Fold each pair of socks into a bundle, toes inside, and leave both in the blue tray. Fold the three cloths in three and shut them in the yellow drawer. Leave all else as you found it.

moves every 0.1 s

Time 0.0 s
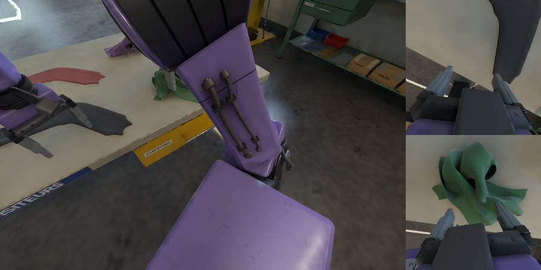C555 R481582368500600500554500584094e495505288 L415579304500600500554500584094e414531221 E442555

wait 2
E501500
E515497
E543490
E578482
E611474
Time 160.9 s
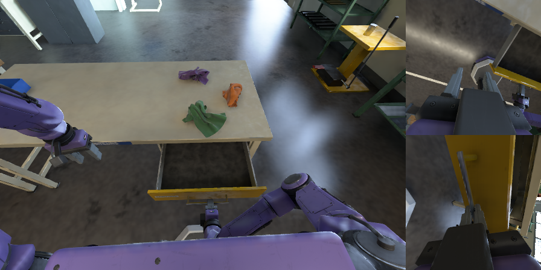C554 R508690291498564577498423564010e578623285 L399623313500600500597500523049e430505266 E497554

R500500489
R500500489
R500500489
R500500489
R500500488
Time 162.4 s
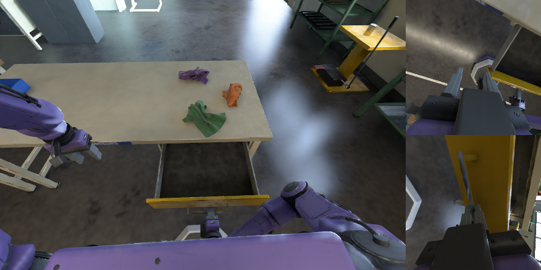C554 R508690282498564577498423564010e578628280 L399623313500600500597500523049e430505266 E497554

R500499488
R500499488
R500499489
R500499491
hold
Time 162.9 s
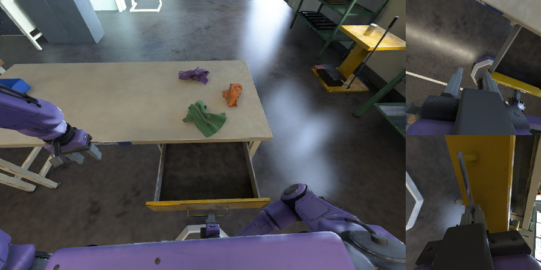C554 R508690279498564577498423564010e578629278 L399623313500600500597500523049e430505266 E497554

hold
hold
hold
R500500500500500500500
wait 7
R500500500500500500530
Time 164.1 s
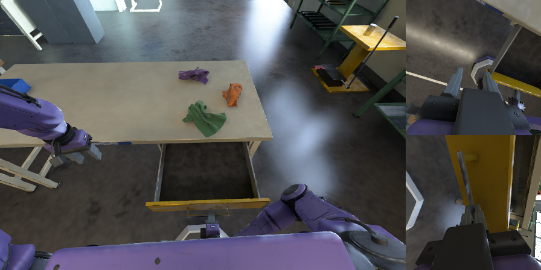C554 R508690279498564577498423564010e578629278 L399623313500600500597500523049e430505266 E497554

hold
hold
hold
R500499498
R500493489e499503496
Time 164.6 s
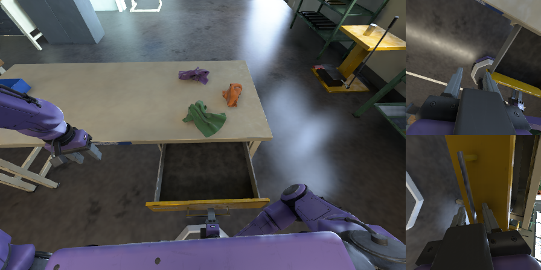C554 R508690279498564577498423564040e578629278 L399623313500600500597500523049e430505266 E497554

R500485479502500501500e498506491
R501473477506500501500e497508488
R501462482511500501500e501510483
R502454492517500501500e506510479
R502449502521500501500e510509478
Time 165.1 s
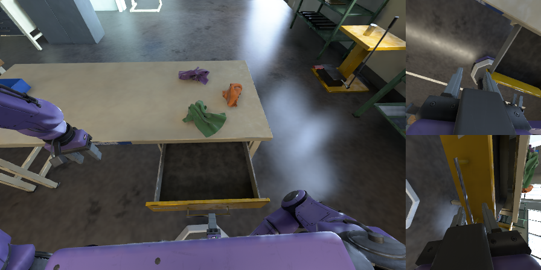C554 R509678273497555583499417555040e578632274 L399623313500600500597500523049e430505266 E497554

R504448509523501501500e512506480
R505448515522501501500e513502486
R505447525517502502500
R505448537512502504500
R505452548507502506500
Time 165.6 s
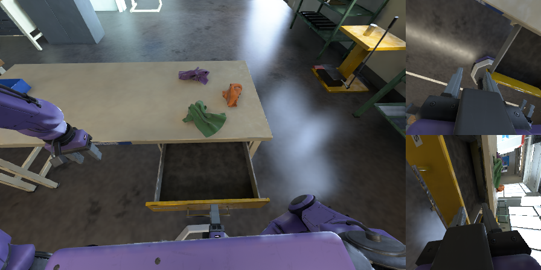C554 R510661279498536593501407536040e583632271 L399623313500600500597500523049e430505267 E497554

R505459555504503507500
R506472556497504508500
R507483554490505508500
R507492552484506509500
R507496550481506509500
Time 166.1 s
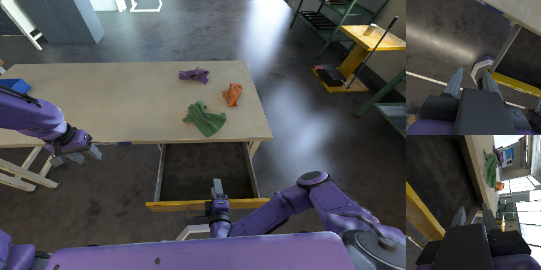C554 R512650299499540591512409540040e588619285 L399623313500600500597500523049e430505266 E497554

R508498548479507510500
R509499544478506510500
R511499538478506510500
R514499532478507510500
R518497525480509510500
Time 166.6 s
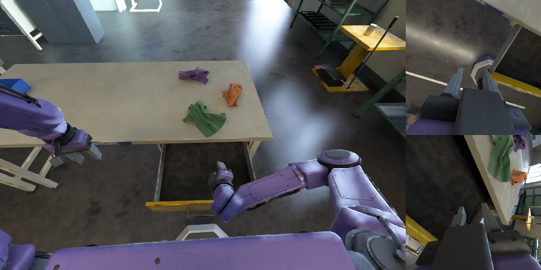C554 R517650317500566575529428563040e597601294 L399623313500600500597500523049e430505266 E497554

R521495518481511510500
R523493514482513509500
R523492511482515509500
R523491510483516509500
R523490510483516508500
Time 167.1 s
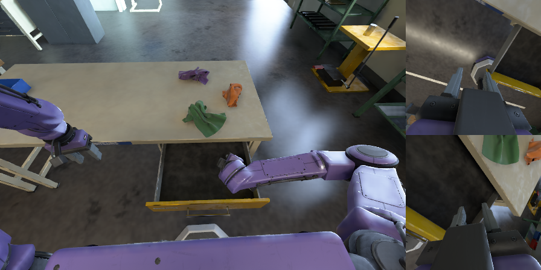C554 R525647322502582557549449571040e606591292 L399623313500600500597500523049e430505266 E497554

R524488509483516508500e520484487
R524487509483516508500
R524486509483516508500
R525486509483517508500
R526485510483517508500
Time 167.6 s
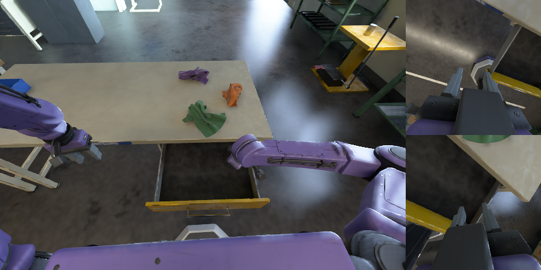C554 R535643326503593537568471567040e614584287 L399623313500600500597500523049e430505266 E497554

R527484510484517508500
R530484510485517508500
R532483509486518507500
R537482506487519505500
R542482503488521504500e516487478
